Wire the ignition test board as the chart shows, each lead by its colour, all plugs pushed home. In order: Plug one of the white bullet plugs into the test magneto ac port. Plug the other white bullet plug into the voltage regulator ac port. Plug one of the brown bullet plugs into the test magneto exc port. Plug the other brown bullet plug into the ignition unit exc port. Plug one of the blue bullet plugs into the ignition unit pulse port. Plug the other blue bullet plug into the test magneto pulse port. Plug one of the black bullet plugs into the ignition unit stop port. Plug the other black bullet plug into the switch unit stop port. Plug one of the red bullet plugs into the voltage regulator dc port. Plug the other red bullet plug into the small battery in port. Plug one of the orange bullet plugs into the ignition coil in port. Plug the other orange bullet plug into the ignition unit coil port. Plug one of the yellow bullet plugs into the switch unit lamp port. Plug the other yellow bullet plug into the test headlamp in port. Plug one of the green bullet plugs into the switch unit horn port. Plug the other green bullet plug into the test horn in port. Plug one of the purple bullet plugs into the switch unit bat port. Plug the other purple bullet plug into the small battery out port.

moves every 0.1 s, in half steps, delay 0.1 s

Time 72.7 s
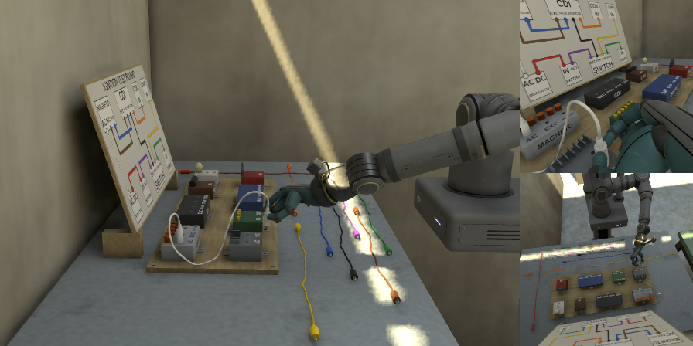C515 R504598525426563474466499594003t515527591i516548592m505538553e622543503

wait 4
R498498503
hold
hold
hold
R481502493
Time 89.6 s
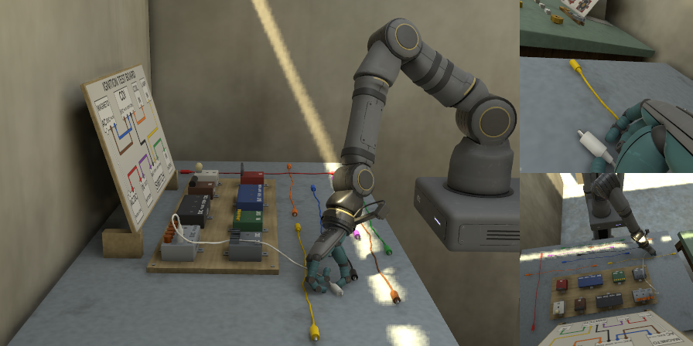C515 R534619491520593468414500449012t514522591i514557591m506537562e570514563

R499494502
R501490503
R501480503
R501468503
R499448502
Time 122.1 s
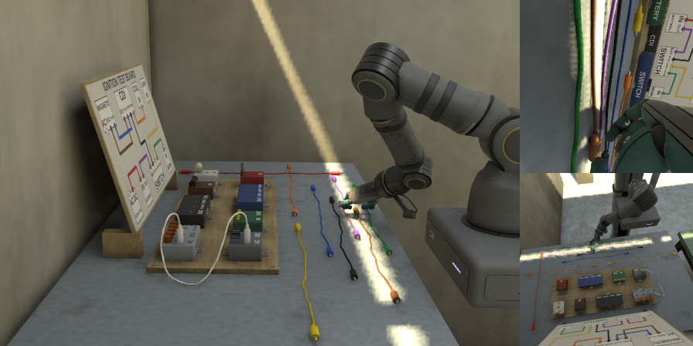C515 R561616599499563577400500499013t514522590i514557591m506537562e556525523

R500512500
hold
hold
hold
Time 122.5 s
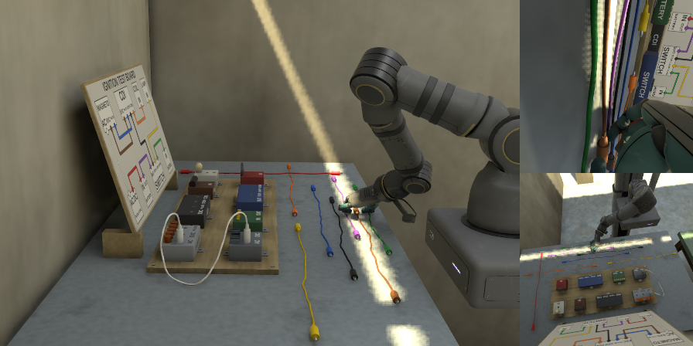C515 R561618599500563577400500499013t514522590i514557591m506537562e555528523

hold
Rt500502500i500497500
Rt500504500i500495500
hold
Rt501503500i501495500
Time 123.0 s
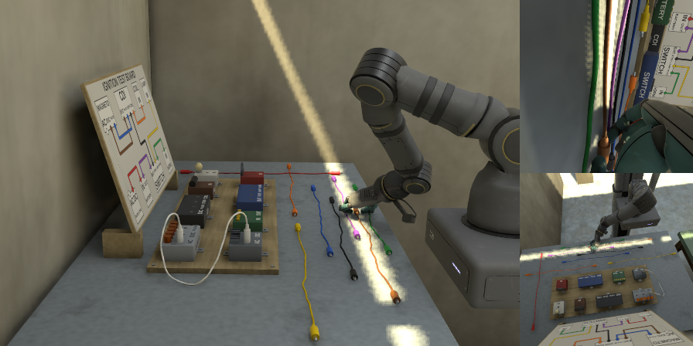C515 R561618599500563577400500499009t514524591i515554592m506537562e555528523

R499500502i501495500
Rt500502500i500495500
Rt500502500i500497500
Rt500501498i500497498
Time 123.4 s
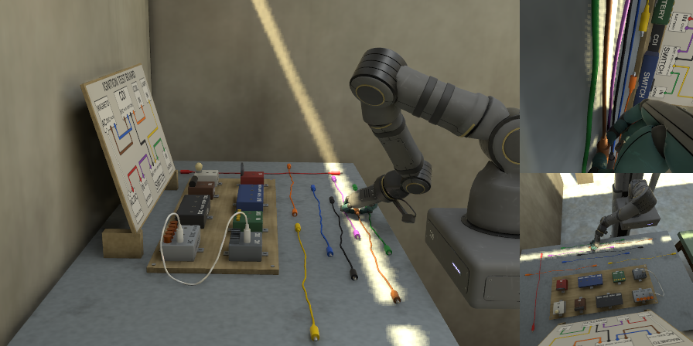C515 R561618599500563577400500499004t515526591i515549592m506537562e555528523

Rt501507496i502492495m500500498
Rt502513493i503488492m500500497
Ri503488492
Rt502515493i503486492m500500497
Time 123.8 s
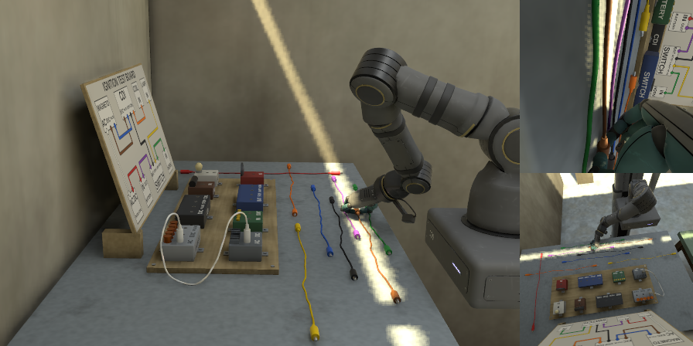C515 R561618599500563577400500499003t515527590i515548591m506537560e555528523

Rt501511495i502489494
Rt500507497i501493497m500500497
hold
Rt501509496i499490495m500500497
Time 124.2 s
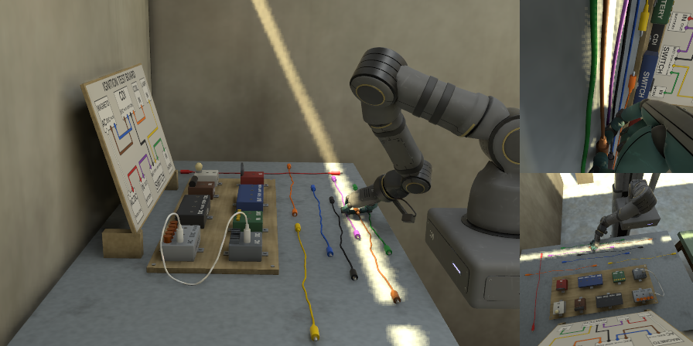C515 R561618599500563577400500499003t514527590i517548592m506537557e555528523

Rt501507497i501492496
Rm500500498
Rm500501498
hold
hold
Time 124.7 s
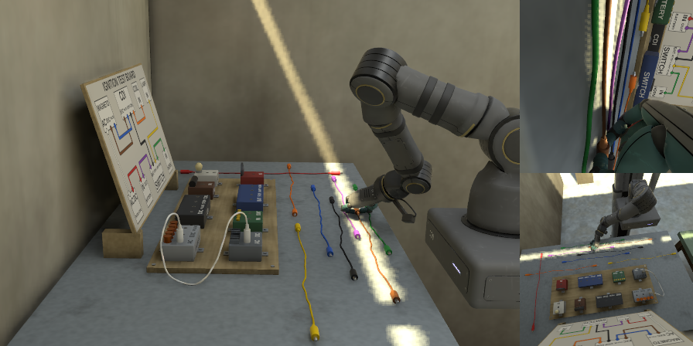C515 R561618599500563577400500499004t514527590i515548592m506538553e555528523

R500498500t501504499i501496498
Rt500499500i500499500m500499501
Ri500501500
Rt500498500i500502500
Rt500498500i500503500
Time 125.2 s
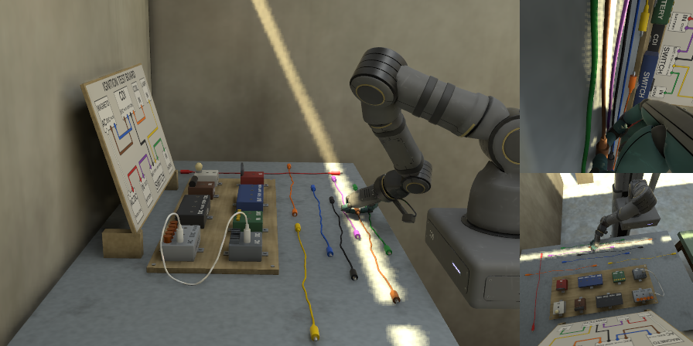C515 R561618599500563577400500499005t514526590i515549592m506537554e555528523

Rt500497500i500503500
Ri499505500m500500502
Rt500501500i499504499m500500505
Rt500501500m500499506
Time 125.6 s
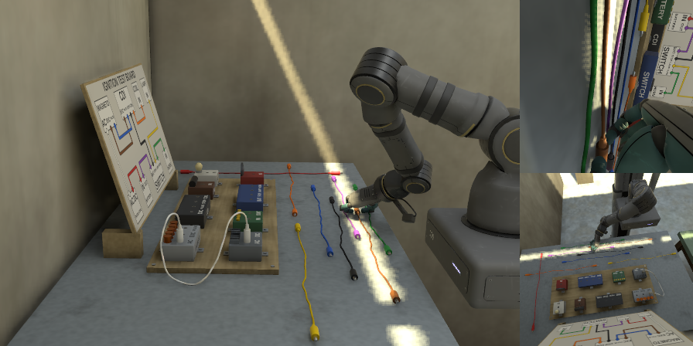C515 R561618599500563577400500499010t514523590i515553592m506537555e555528523

Rm500500505
Rm500500504
hold
Rt500503500i500497500
Rt501505500i501495500
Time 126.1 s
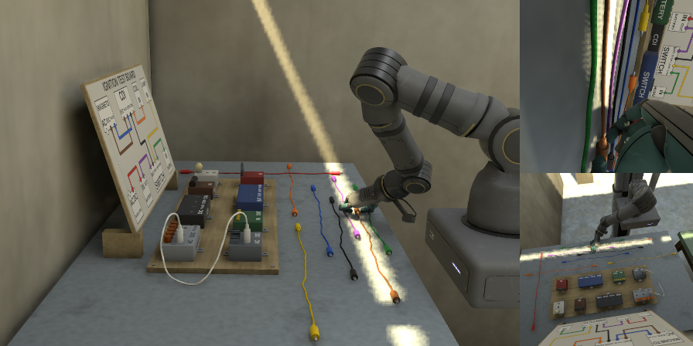C515 R561618599500563577400500499010t514524590i514555591m506536562e555528523

hold
Ri500495500
Rt500497500i500495500
Rt500501498i501496498
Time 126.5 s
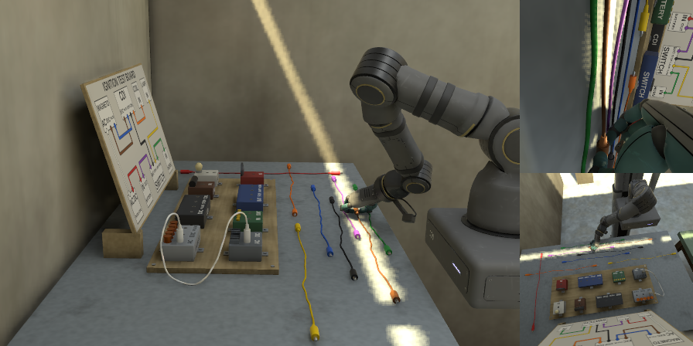C515 R561618599500563577400500499003t515528591i515550592m506536562e555528523

Rt501508496i502493495m500500497
Rt501513493i502490493
hold
Rt502514493i502488493m500500497
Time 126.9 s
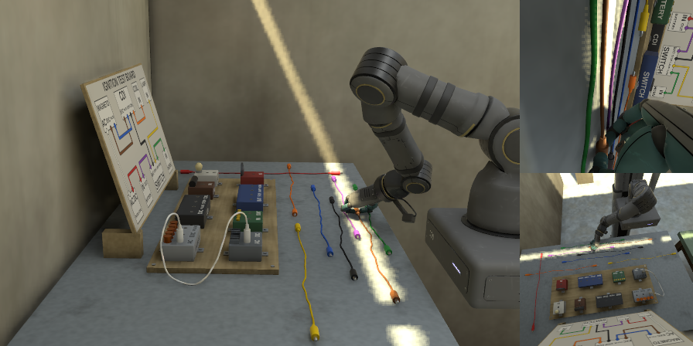C515 R561618599500563577400500499003t515527590i516548591m506537560e555528523

Rt502515493
Ri502487493m500500497
Rt502515492i502487492m500500497
Ri502486491
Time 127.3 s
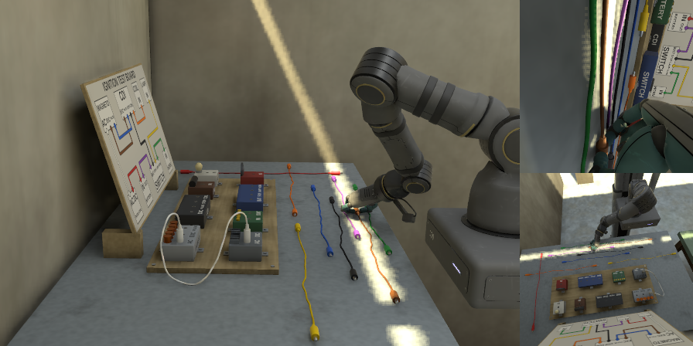C515 R561618599500563577400500499002t514528590i516549592m506537557e555528523

Rm500500498
Rm500501498
hold
hold
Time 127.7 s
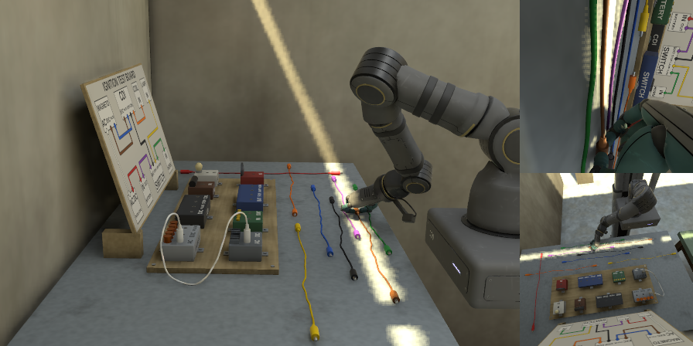C515 R561618599500563577400500499002t514528590i515549592m506537554e555528523

hold
R499496502
R499492502
R499488502
R500484500
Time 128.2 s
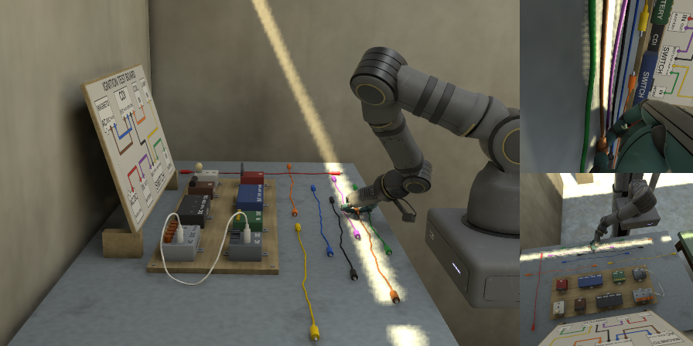C515 R561617599500563577400500499003t514528590i515549592m506538553e556527523

R500478500
R500474500
R500474500
hold
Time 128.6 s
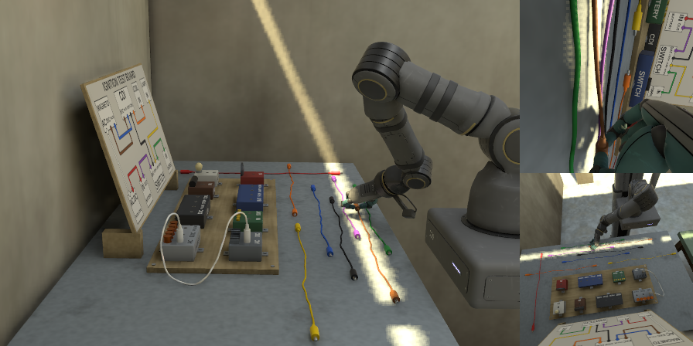C515 R561615599500563577400500499003t514528590i515549592m506538553e556525522

hold
hold
R500498500
hold
hold
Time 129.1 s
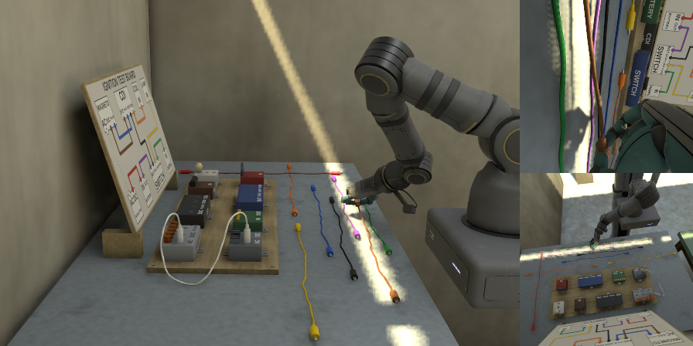C515 R561612599500563577400500499003t514528590i515549592m506538553e557523521

R489468502496502502500
R477436502492504505500
R463404502481510512500
R454390497470516517500e588382454
R446388485463520521500
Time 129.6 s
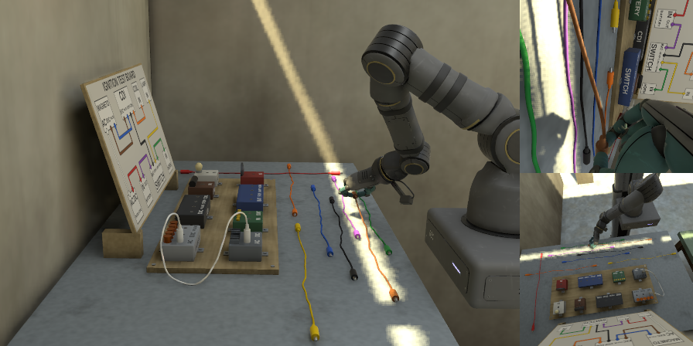C515 R558606599500566575400498501003t514528590i515549592m506538553e561515518

R439394469459522524500
R432410450458524525500
R425424438457524527500
R419444430455524526500
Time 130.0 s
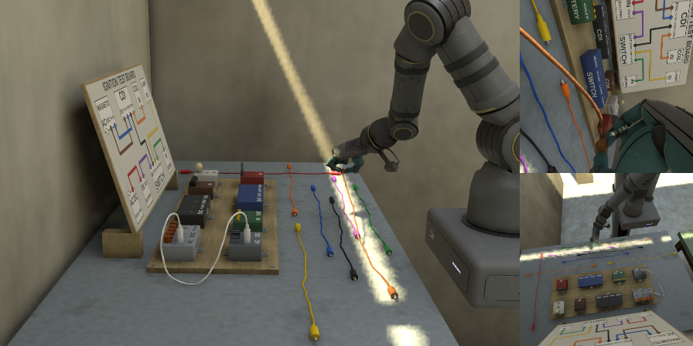C515 R550590595498580561402488513003t514528590i515549592m506538553e579497511

R415458425455524526500
R410474422456522524500
R407484422456522524500
R402492426456522524500
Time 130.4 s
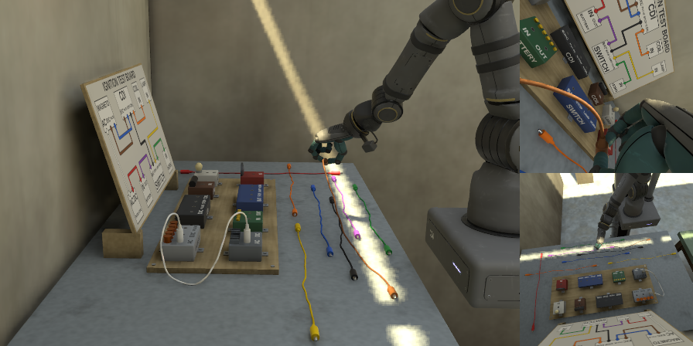C515 R537583583493591541407480529003t514528590i515549592m506538553e595490510

R403496429455524526500
R401498432457524527500
R401498432457524527500
R399500431457522527500
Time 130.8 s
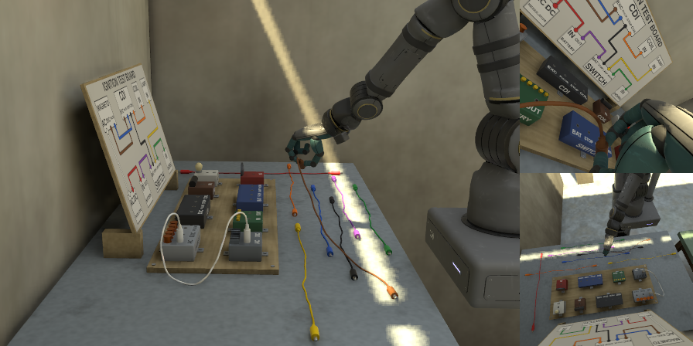C515 R522582572485597521414477545003t514528590i515549592m506538553e594490510

R399500431455522526500
R399500431455522526500
R399502431455524526500
R401502432455524526500
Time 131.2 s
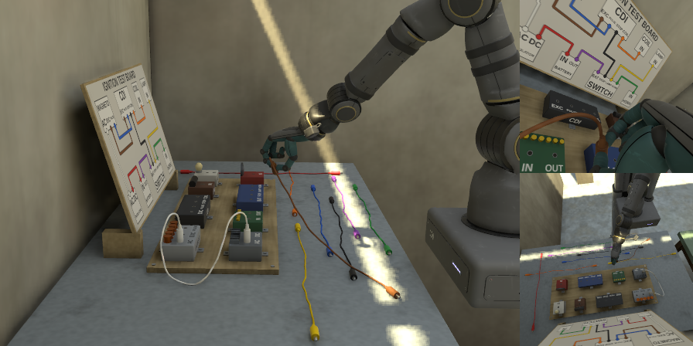C515 R507582561473596501424478560003t514528590i515549592m506538553e589492510

R400506430455524526500
R402510431457524527500
R402516431457522527500
R405530433457522527500
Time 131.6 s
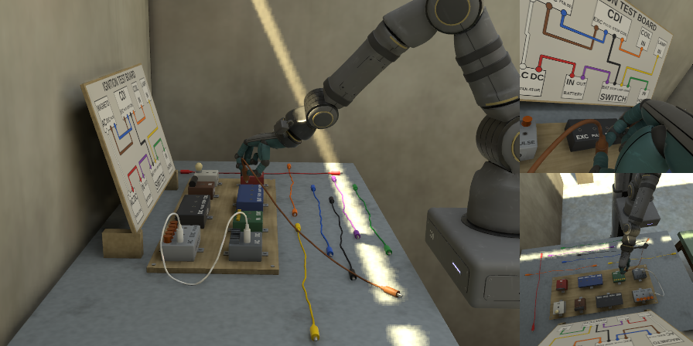C515 R491582550459590484435484574003t514528590i515549592m506538553e582496509

R411546439458522525500e431552475
R423566449462520523500e426564472
R439580459467518519500
R457576470
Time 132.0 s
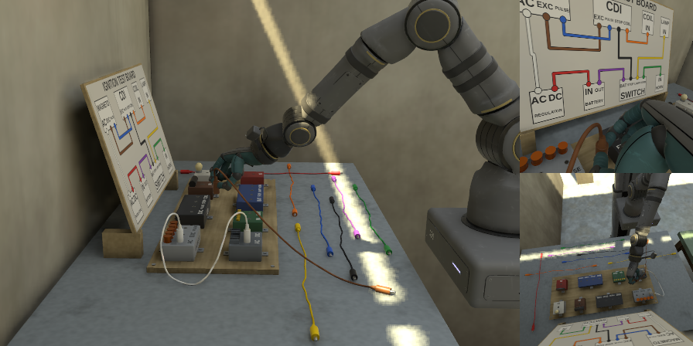C515 R477588539446579471446494584003t514528590i515549592m506538553e572503506

R473558483
R485534490
R493516496
hold
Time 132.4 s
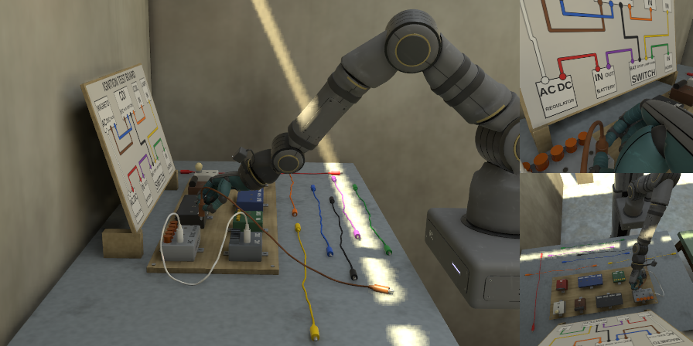C515 R471597535440573466450499587003t514528590i515549592m506538553e564511503

hold
hold
hold
hold
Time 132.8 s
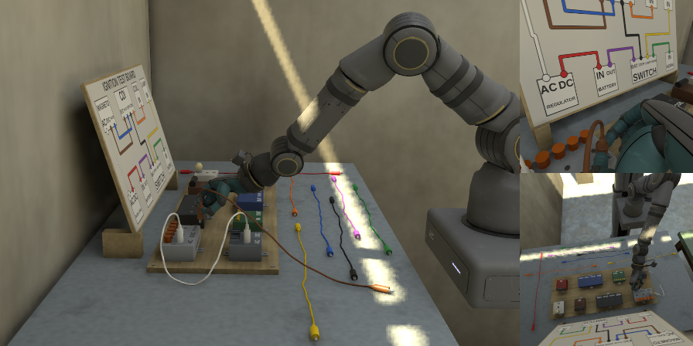C515 R471598535440573466450499587003t514528590i515549592m506538553e563512503

R483500489501502498500
R466502476502502497500
R451506464503502495500
R448510462503502495500
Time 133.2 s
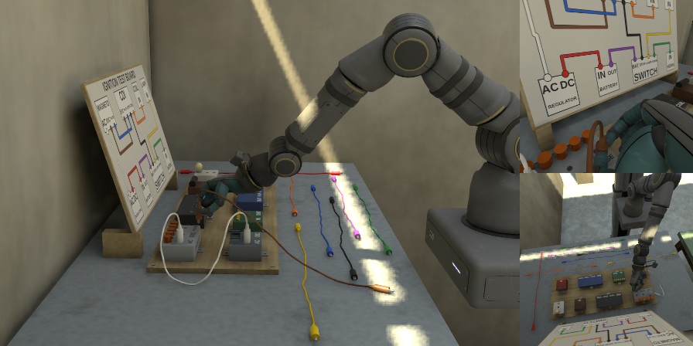C515 R469598534440573467451499587003t514528590i515549592m506538553e563513502

R462516471
R476518482502500497500
R488516492
R497512498
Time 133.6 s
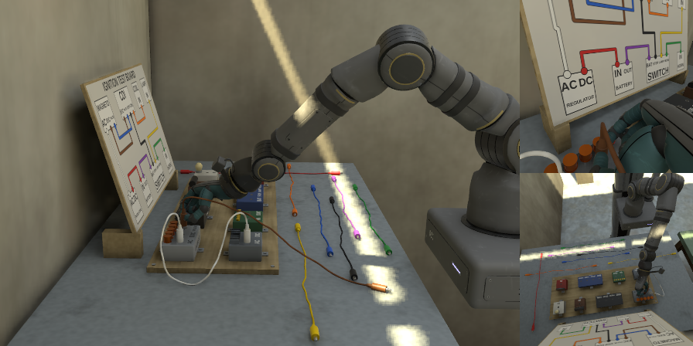C515 R463601529442575468451499587003t514528590i515549592m506538553e560517498

R500510500
hold
R502506501
Rt503516492i503486491
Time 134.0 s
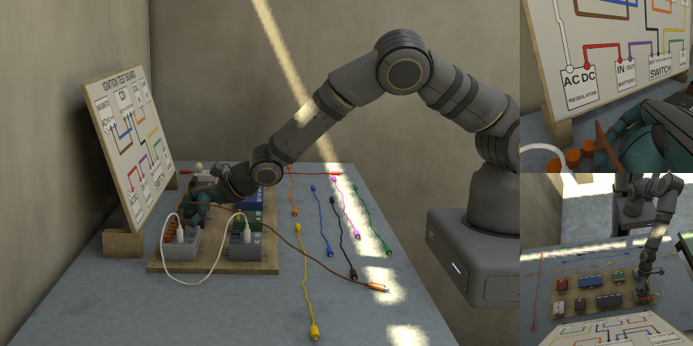C515 R462602529442575469451499587002t514528590i515548592m506538553e559519498

hold
hold
R499502502
hold
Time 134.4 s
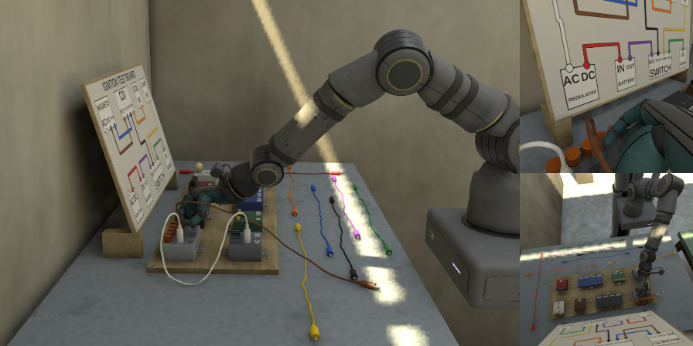C515 R463603529442575469451499587002t515529591i515548592m506538553e559519498

hold
hold
hold
hold
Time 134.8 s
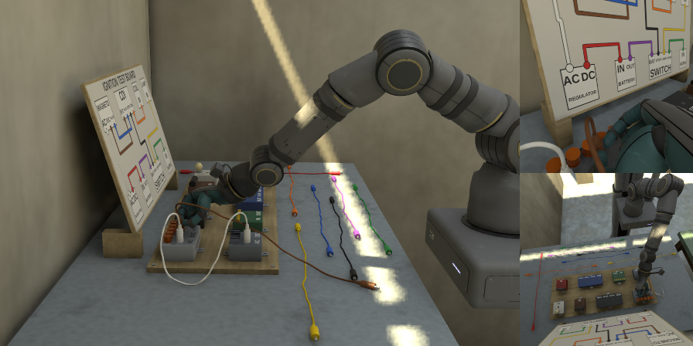C515 R462603529442575469451499587002t515529591i515548592m506538553e559519498

hold
Rt503517490i504484489
hold
hold
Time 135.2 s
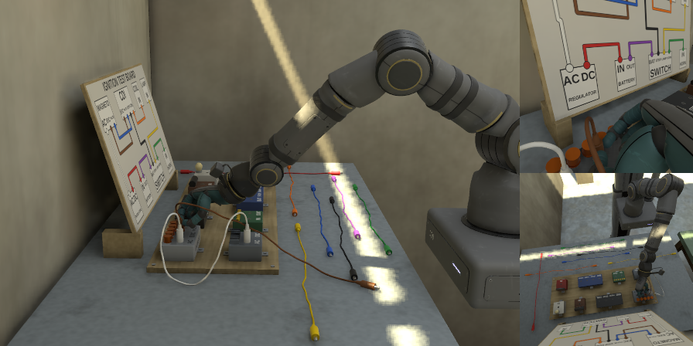C515 R462603529442575469451499587002t515529591i515548592m506538553e559519498

R500504500
R500506500
R500508500
R500508500
R500508500
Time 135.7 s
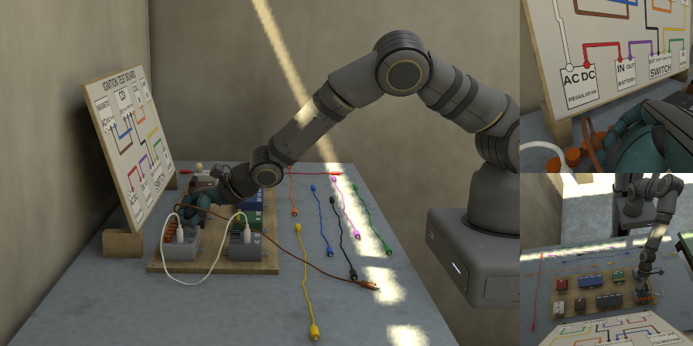C515 R462603529442575469451499587001t516529591i515548592m506538553e559519498

R502508501
R500502500t501513493i503488493
Rt498498502i499501503m499499510
Rt499501502i500500502
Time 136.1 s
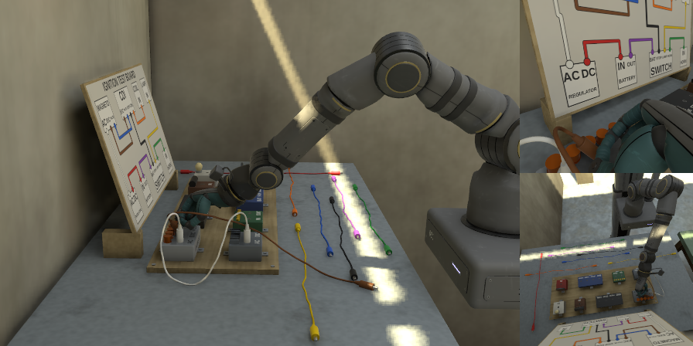C515 R462604528442575469451499587000t516534588i516542589m506538553e559520497

Rt499503501
Rt500502499i500498499m500501502
Rt500506496i501494497m500500498
Rt500502498i500497499
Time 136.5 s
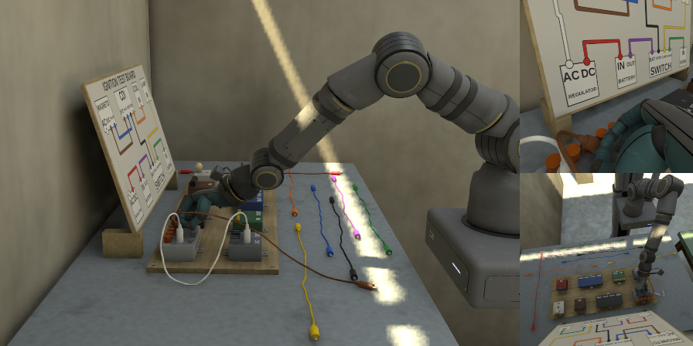C515 R463604528442575469451499587000t515534591i516543591m505536562e559520497

Rt500501499m500500497
Rm500500497
Ri500499499
Rm500500498
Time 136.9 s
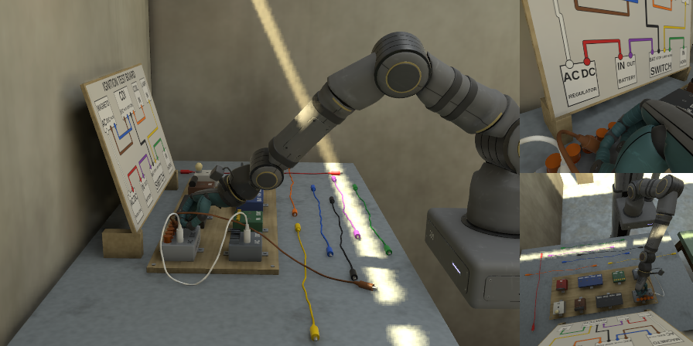C515 R463604528442575469451499587000t515533590i516542591m505536559e559520497

R502498501
R505496503
R510490506
R515480510t500501499
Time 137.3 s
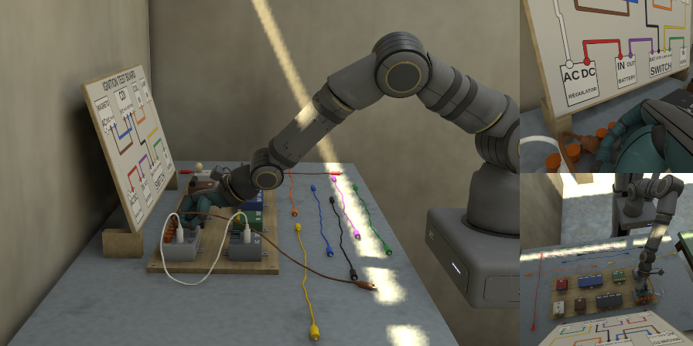C515 R463604528442575469451499587000t515533590i516543591m505537557e559520497

R514476511
R511480509
hold
hold
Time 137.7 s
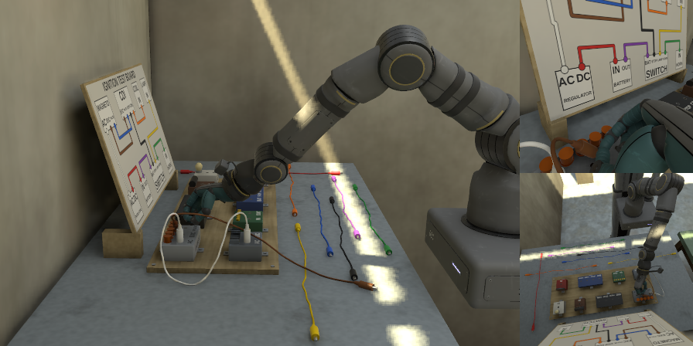C515 R465601530442575469451499587000t515533590i516543591m505537557e560517498

hold
R501488503504494493500
R500476504511490486500t500499500i500501500m500500501
R500470504518482476500t500494501i499508501m500500502
